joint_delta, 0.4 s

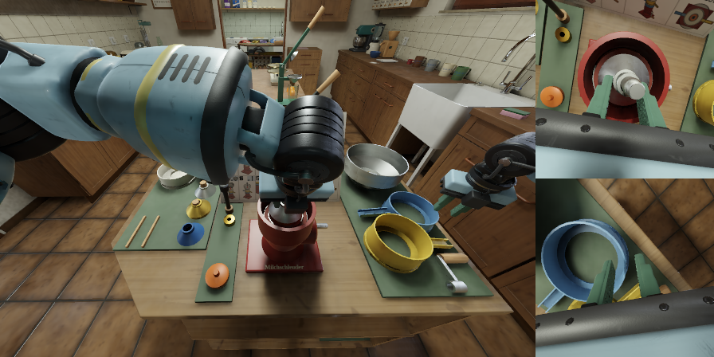R joints 129 73 -105 94 -96 78 52, 522 -503 891, 15 -10 -98, -50 -86 1, 28. L joints 142 7 -98 106 -92 83 100, 456 -42 999, 39 1 -92, 1 -100 -1, 33. Torso joints 379. Base. Head 0 42. Camera 208 0 1288, 74 0 -67, 0 -100 0

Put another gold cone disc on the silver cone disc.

L502501503498504502497513 B500500500
